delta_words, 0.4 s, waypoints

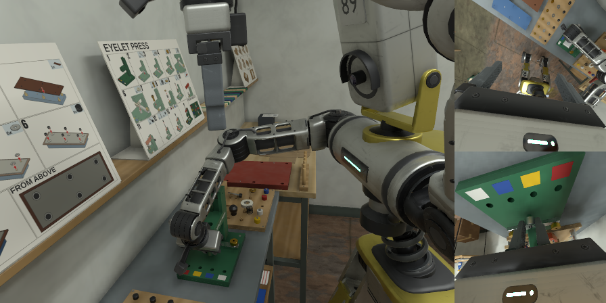R -95 559 684, 16 81 56, -96 0 27, 20. L -21 81 383, 0 100 0, -4 0 100, 110. Base. Camera 1429, -3 35 94, 100 8 0

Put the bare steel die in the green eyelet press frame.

R right 3 down 7 away 12 tipaway 0 close 20 L right 0 B500500500
